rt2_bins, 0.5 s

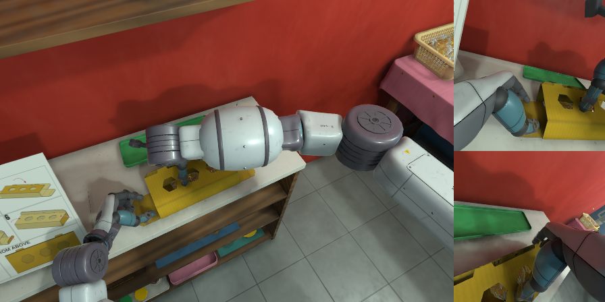R 855 73 65, -7 0 -100, 56 -83 -4, 81, tips 22 -10 152, 21 130 153, 9 54 93. L 831 266 20, 10 -71 -70, -99 -14 0, 29, tips 23 -24 153, 22 -92 155, 9 -54 93. Base. Camera 397 222 782, 51 -29 -81, -51 -86 -1

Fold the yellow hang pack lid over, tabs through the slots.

0 126 136 128 127 128 138 85 128 127 127 128 127 128 128 128 128 128 128 128 128 128 128 224 128 128 128 128 128 128 128 128 128 128 128 128
